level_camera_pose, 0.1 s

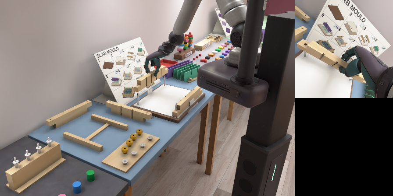R 29 528 1393, -4 100 2, -85 -5 52, 19, tips 15 30 124, 23 64 125, 6 65 125, -10 42 56, -22 41 51. Base. Camera 1524, 0 44 90, 100 -1 0
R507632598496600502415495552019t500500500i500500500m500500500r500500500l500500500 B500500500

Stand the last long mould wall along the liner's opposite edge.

R507633598496600502415495552005t501513497i499493498m499495498r499500500
